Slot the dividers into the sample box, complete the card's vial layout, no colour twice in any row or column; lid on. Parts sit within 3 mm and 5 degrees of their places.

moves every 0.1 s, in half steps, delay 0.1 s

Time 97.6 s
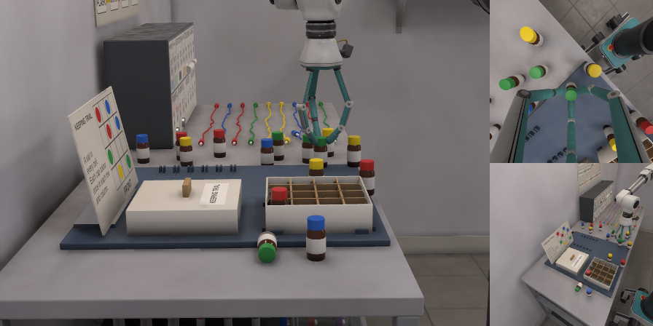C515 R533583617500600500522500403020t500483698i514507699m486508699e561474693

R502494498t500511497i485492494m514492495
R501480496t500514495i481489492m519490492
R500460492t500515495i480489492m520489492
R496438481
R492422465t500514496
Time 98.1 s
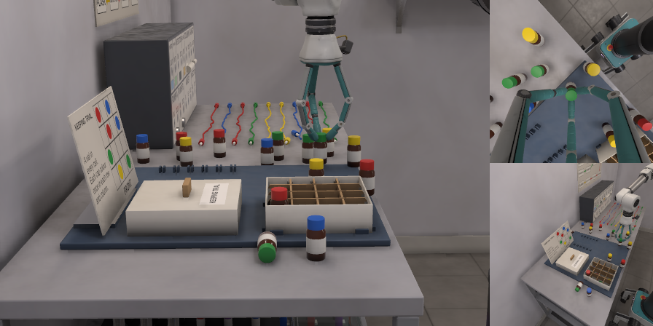C515 R533580616500600500522500403019t500484698i514508699m486508699e562473693

R485422439e483458457
R478430417
R470444390
R466458373
R462472362
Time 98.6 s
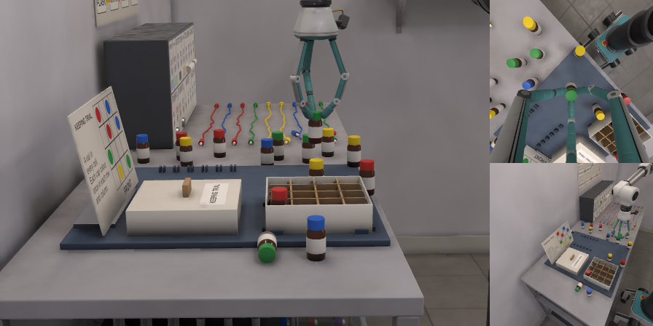C515 R529566603500600500522500403019t500484698i514508699m486508699e558466684

R461484358
R459492355e437496373
R460496353
R460498353
R460498353
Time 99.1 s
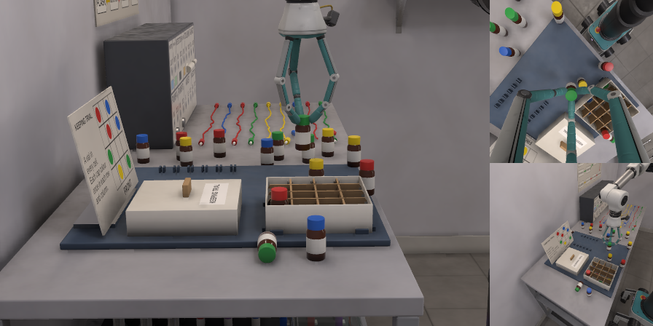C515 R520564575501600500522500403019t500484698i514508699m486508699e544463658

R459498355
R461498356
R462500362
R466504371
R471512393
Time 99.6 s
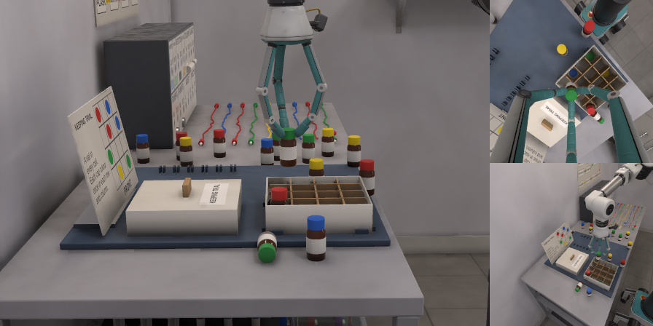C515 R512564547501600500522500403019t500484698i514508699m486508699e536467632

R477520413
R486526444
R493526468
R497518487i479489491m521489492
R499510494
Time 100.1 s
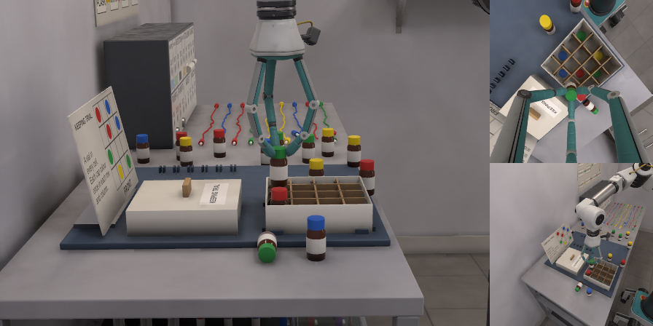C515 R508568533501600500522500403019t500484698i514508699m486508699e534473616

hold
R502500498
hold
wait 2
R502508498t500512497i481490493m519491493
R504518499t500509498i484491494m516492495
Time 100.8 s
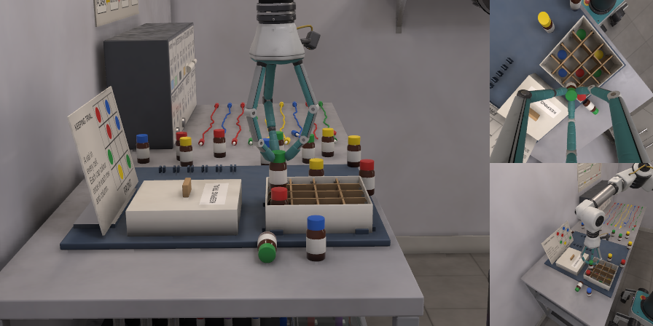C515 R508569533500600500522500403019t500484698i514508699m486508699e534473616

R504534499t500508498i486493495m514494495
R504542499t500507498i487493495m512494496
R502548498t500506498i488494496m511495496
R502546498i489495496
R500540500t500505499i490495497m510496497
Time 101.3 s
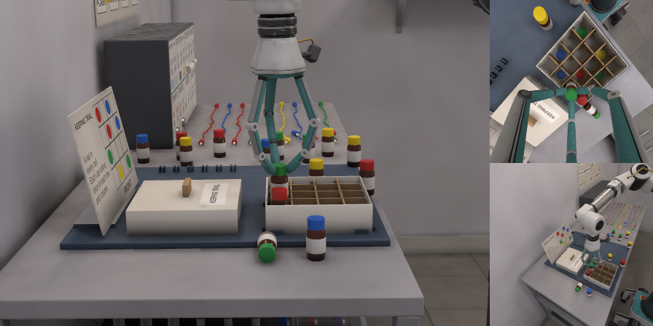C515 R508576533500600500522500403020t500483699i514508699m486509699e533477615

R502530500
R502518498
Ri490496497m509496497
hold
hold
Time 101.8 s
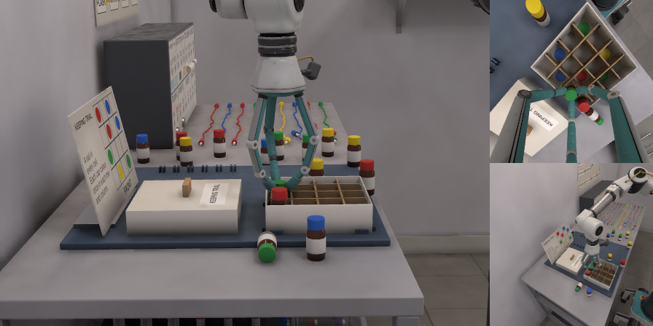C515 R508582533500600500522500403020t500483699i514508699m486509699e532480614

R500500498t500504499i493497498m507497498
Rt500501499i498499499m502499499
Rt500499500i501500500m499500500
R502496498t500499500i501501500m499501500
R502484500t500498500i501501500m498501500
R503470505t500497500i502501500m498501500
R500464525t500494500i505503500m495503500
R501468551t500492500i508505500m493504500
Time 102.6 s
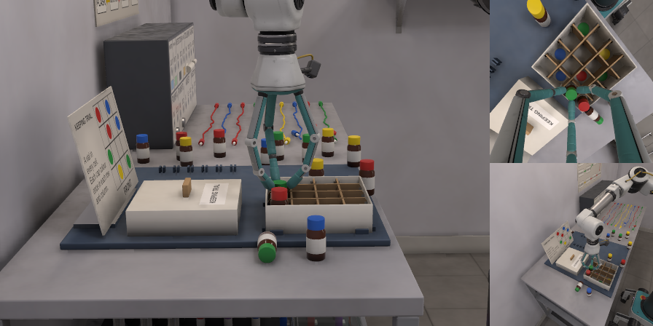C515 R508580533500600500522500403026t500480699i516509700m483510699e532479615

R500480588
R499488619
R499494639e511478624
R499496648m499500500e518480629
R501498650
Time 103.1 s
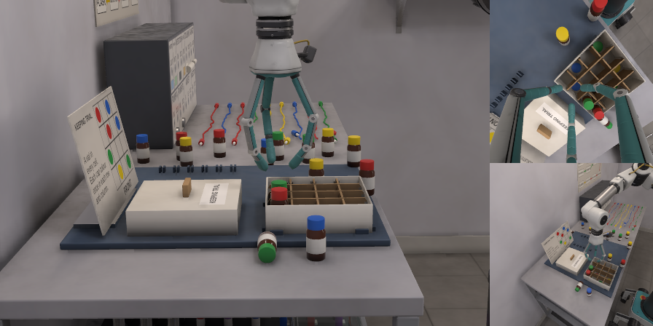C515 R507576550500600499522500403043t500472699i524514700m477514699e533474631

R500500650
R501500648
R501498648
R499498648
R499498648
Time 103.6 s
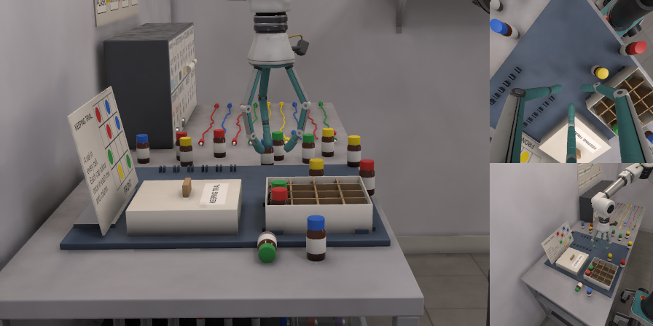C515 R507576580500600499522499403043t500472699i524514700m476514699e539471657

R499498649
R499498648e566510614
R500498642e567510602
R501500631e563516590
R501502613502498498500e556534585
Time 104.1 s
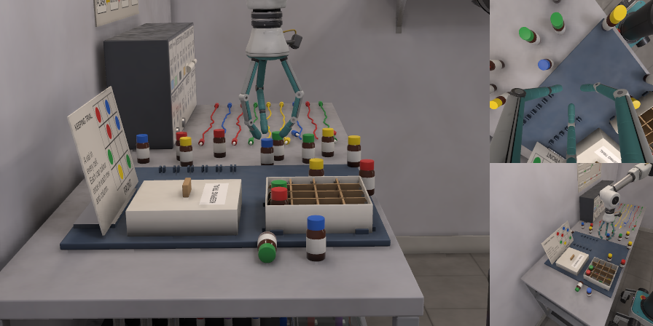C515 R506576610500600499522499403043t500472699i524514700m476514699e551473681

R501506593e546540570
R501512566e533538553
R501514541502500500500
R502512519
hold
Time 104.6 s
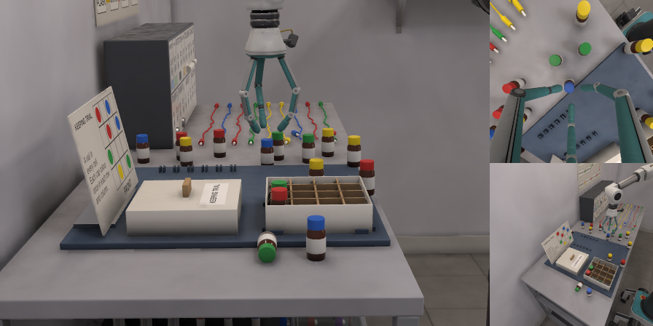C515 R506578628500600499523499403043t500472699i524514700m476514699e560479694

hold
hold
hold
R500508498t500504500i496497500m504498500
R500518498
R500526498i495497500m504498500
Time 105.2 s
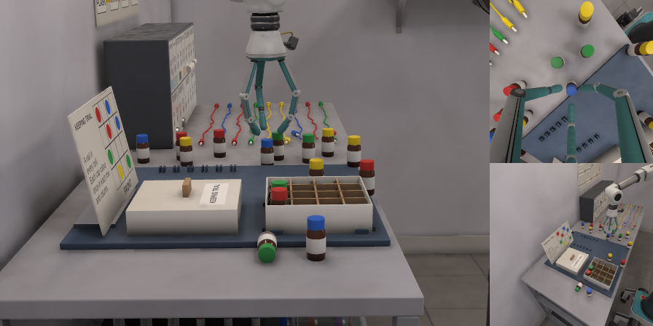C515 R506579629500600500523500403041t500473699i524514700m477514699e560479694

R500528498t500504500i495498500m504498500
R502526498i495498500m504498500
R502522498t500504500i495497500m504498500
Rt500504500i496497500m503497500
Ri496497500m503497501
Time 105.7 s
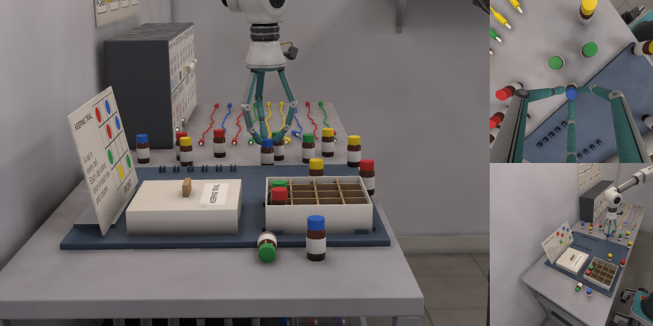C515 R506585629500600500523500403026t500480699i516509700m483510699e559482694

Rt500504501i499500500m504498501
Rt500502500i496498499m503498499
Rt500506498i491495496m508495496
Rt500509496i485491494m513492494
Rt500506498i491494497m508495497
Rm508496497
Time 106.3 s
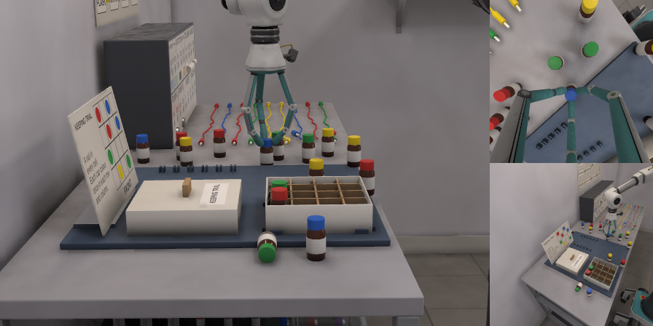C515 R506586629500600500523500403020t500482699i513508699m485508699e559482694

R503496497t500507498i490494496m510495496
R503482497t500510497i486492495m514492495
R502462492t500511496i485492494m515492494
R503440480i484491494m515491494
R502426464t500511496
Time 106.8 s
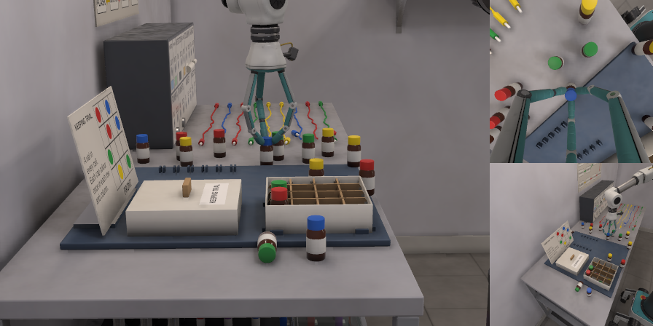C515 R506584629500600500523500403020t500483699i513507699m486509699e559482694

R505424435i483491494m516490494
R504430411t500511496i483491493e470460450
R506446386t500512496i483490493m516490493e456460430
R505460372m517490493
R505474362i482490493m517489493
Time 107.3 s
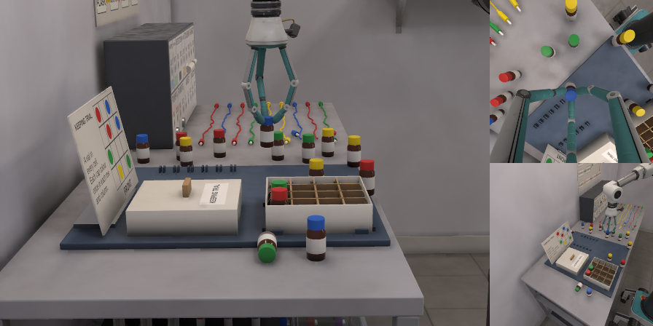C515 R506571617500600500523500403019t500483698i513507699m486509699e555474687

R506486356t500513496
R505492353i481490492m518489492
R507496354i481489492
R507496354
R507498354t500514496i480489492m519488492
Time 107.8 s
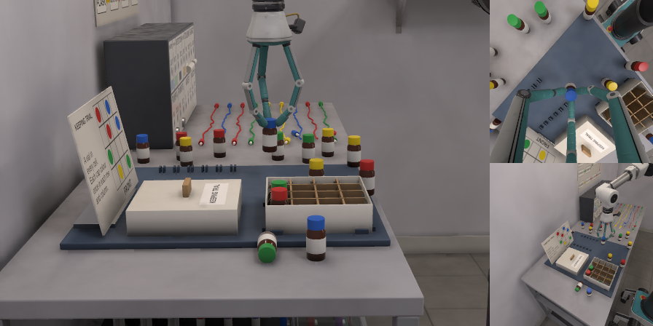C515 R507568589500600501523500403019t500483698i513507699m486508699e543471666

R507498354e462500380
R506498356
R507498362
R507498372
R505500390
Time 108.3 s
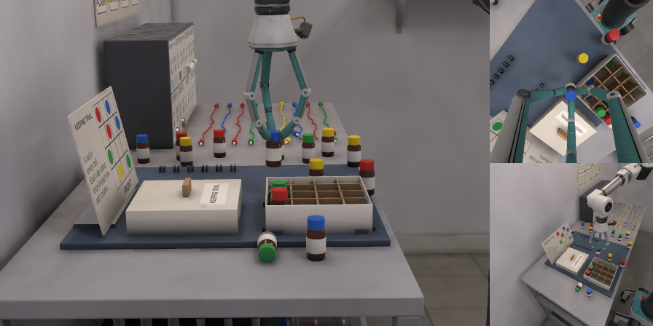C515 R508568561501600501523500403019t500483698i513507699m486508699e536470642

R504502411
R504504437
R503508460
R503506478
hold
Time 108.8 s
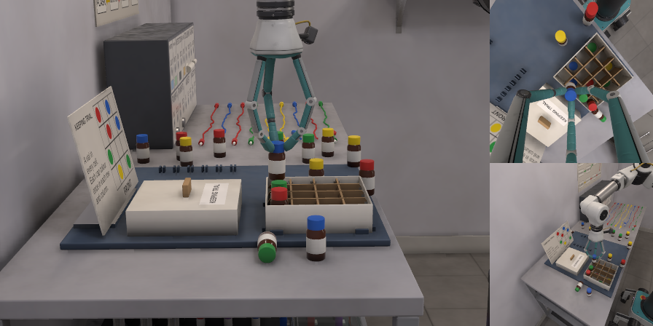C515 R508569544500600500523500403019t500483698i513507699m486508699e534473627

hold
hold
hold
R503508497t500511497i483491494m516490494
R505520497t500509498i486493495m513491495
R507534497t500508498i488494496m512492496
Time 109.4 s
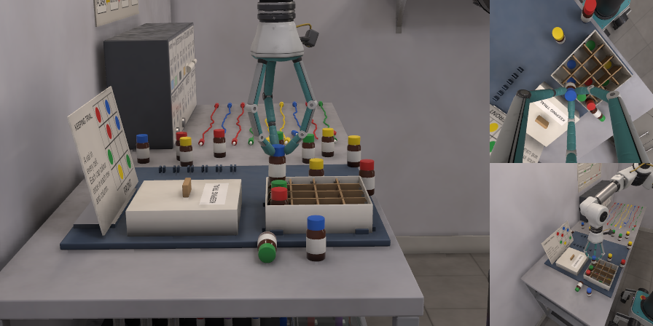C515 R508570543500600500523500403019t500483698i513507699m486508699e533473626

R505544497t500507498i489494496m511494496
R505548497i490495496m510494496
R502546498t500506499i491495497m509495497
R502538498
R502530498i492496497
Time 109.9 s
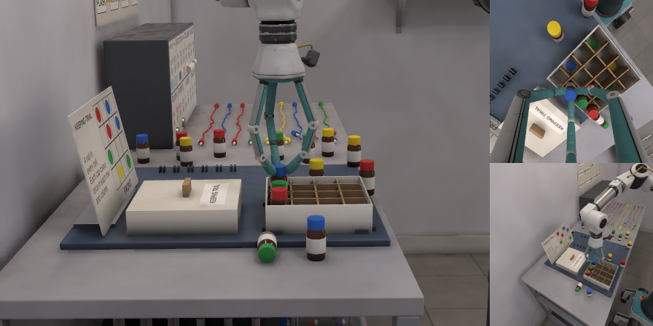C515 R509579543500600500523500403020t500482699i513507699m485508699e532477625

R502518498t500506498m508495497
hold
hold
hold
hold
R500500498t500503499i496498499m504498499
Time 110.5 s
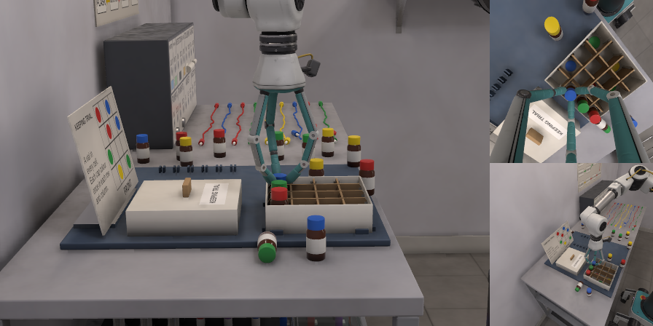C515 R509582543500600500523500403020t500482699i513507699m485508699e531479624

Rt500500501i500500501m501500500
Rt500499500i501500500m499500500
R502496498t500498500i501501500m499501500
R504480501t500498499i502501499m498501499
R508462508t500497500i502501500m498501500
R520446529t500492500i509505500m493504500
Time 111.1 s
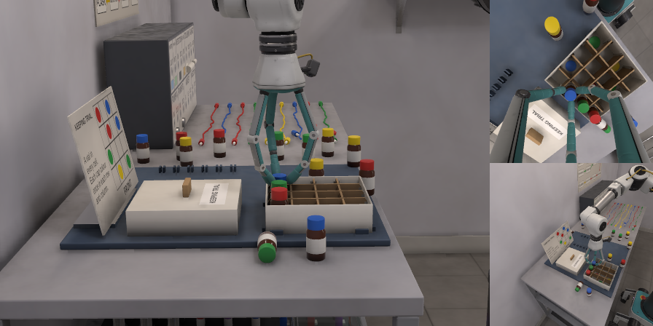C515 R509581543500600500523500403025t500480699i515508700m483509699e531479624

R535442555t500494500
R552452586t500496500i507504500
R563466609
R572482623m499501500
R575490628
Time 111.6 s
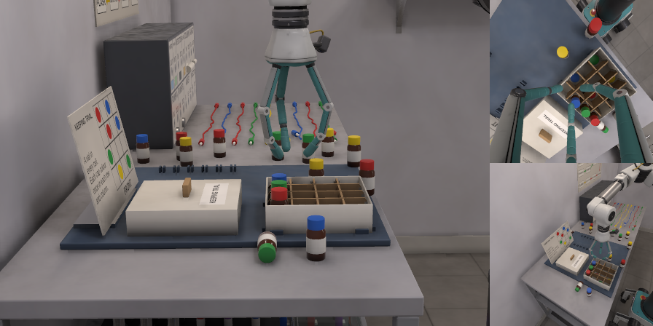C515 R515572555500600500523500403042t500473699i524514700m477513699e535471637

R577496629e546476623
R577498629
R575498628
R577498629500502498500
R575498628
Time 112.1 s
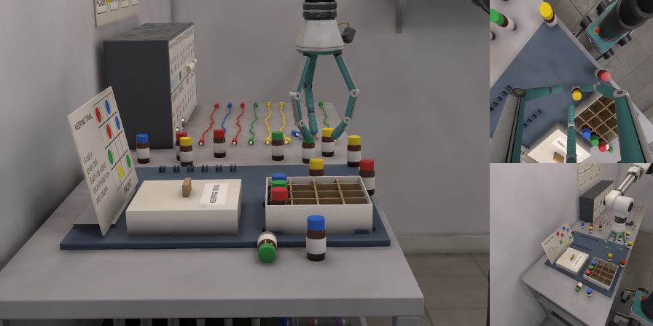C515 R530571581499600499523500403042t500473699i524514700m476514699e544466663

R577500629
R573500621e589512621
R568502614e593518614
R558508595e583520593
R548516577
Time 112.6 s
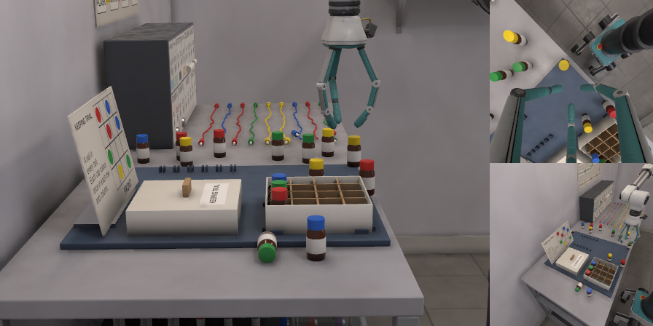C515 R544571606500600499522499403042t500473699i524514700m476514699e561467688

R533522551
R520524529
R509518512
hold
R502502498
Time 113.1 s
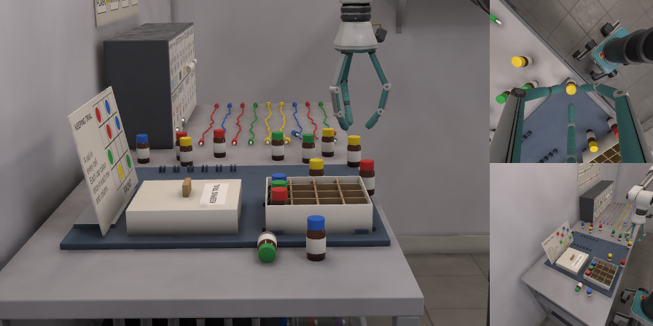C515 R550575617500600499522499403042t500473699i524514700m476514699e569471698

hold
hold
R501508496t500504500i495498500m504498500
R501520496502500500500
R501528496i495498500m504498500
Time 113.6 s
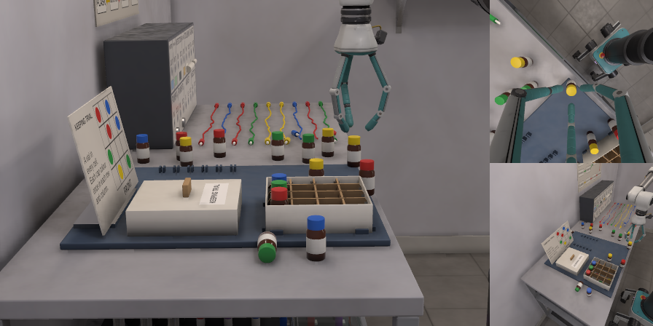C515 R550577617500600500522500403038t500475699i522513700m478513699e569471698

R501530496t500504500i496497500m504498500
R501528496i496497500m504498500
R502522498t500504500i496497500m504498500
R500514498t500504500i496497500m504498500
Ri496498500m503498500
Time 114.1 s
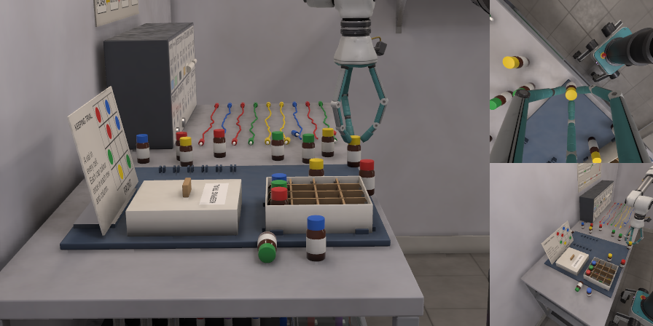C515 R550582617500600500522500403025t500481699i515509700m484510699e565473696

Rt500504501i499500500m504497501
Rt500502499i495498498m503498499
Rt500506497i490494496m509495496
Rt500509496i486492494m513492494
Rt500507498i489494496m510494496
hold
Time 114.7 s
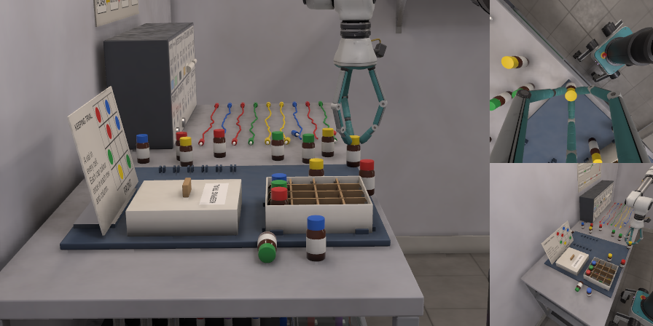C515 R550583617500600500522500403020t500483698i514507699m486509699e565474696

R503494497t500509498i487493496m512493496
R503480497t500513496i483491494m517490494
R499460494t500514496i482490493m518490493
R492438482m518489492e516472502
R481422467t500514495i481489492m519489492e506462485
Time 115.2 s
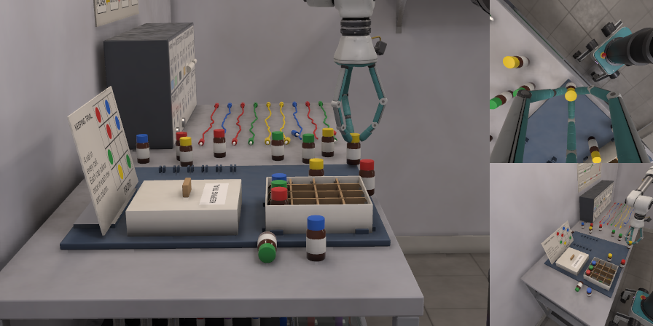C515 R550581617500600500522500403019t500483698i513507699m486509699e566473696

R466420443m519488492e483456459
R450428421i480489492e461458438
R439444400e440466414
R430460385e429474399
R426476376e425484390
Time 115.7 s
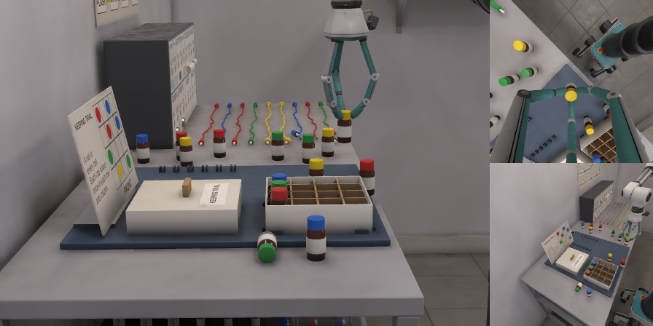C515 R543567606500600501522501403019t500484698i513507699m486509699e561465687

R422486373e425494386
R422494373e432500386
R420496373e436510385
R422498373
R422498373
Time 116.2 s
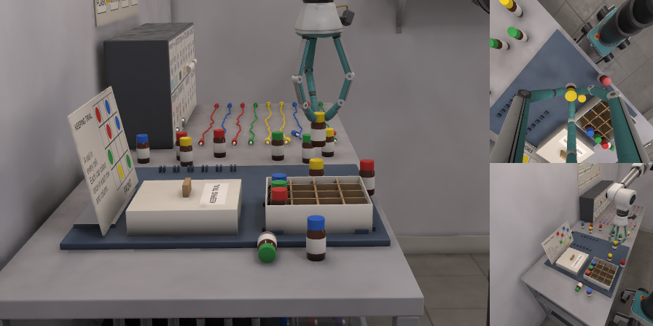C515 R527564582501600501522501402019t500484698i513507699m486509699e546462663

R427500381
R431504388
R444512405
R456520424
R472526451
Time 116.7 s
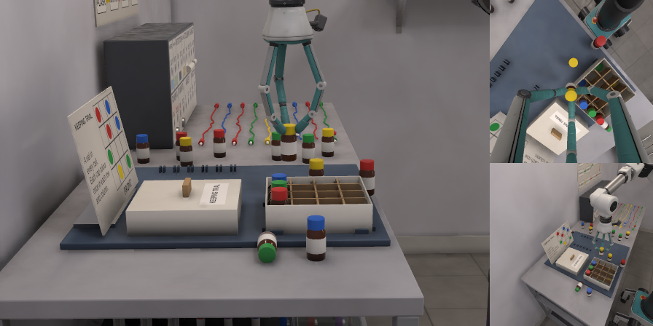C515 R513565560501600501522501403019t500484698i513507699m486509699e537467641

R483526474
R494518488
hold
hold
hold
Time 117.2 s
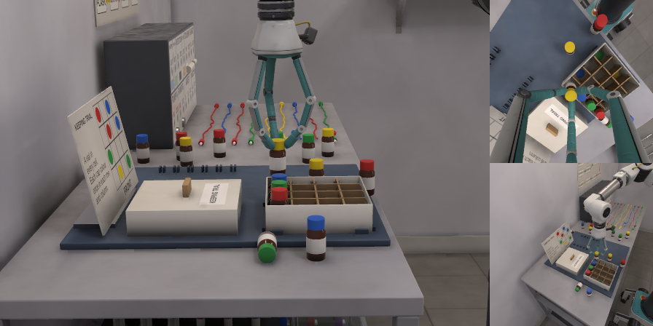C515 R509569553500600500522500403019t500484698i513507699m486509699e535471634

hold
R503510497t500511497i484491494m516489494
R503520497t500509498i486493495m513490495
R503534497t500508498i488494496m511491495
R503542497t500507498i489494496m511493496
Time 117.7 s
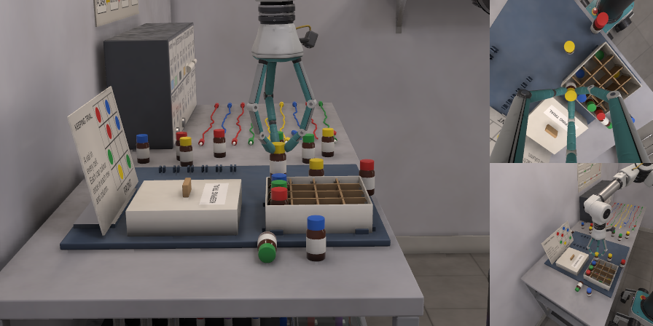C515 R509571553500600500522500403020t500483699i513507699m486508699e534471634

R503548497t500507498i491495497m510494496
R502546498t500506498m509494496
R502540498i492496497
R502530498m509494497
R502518498m508495497
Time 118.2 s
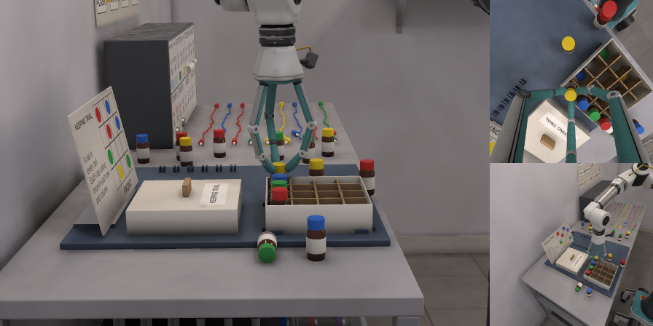C515 R509580553500600500522500403020t500482699i513507699m485508699e533476633

hold
Rt500505499i493496498
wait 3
Rt500504499i495497498m506496498
R502502498t500501500i498499500m502499500
R502500498t500499500i501500500m499500500
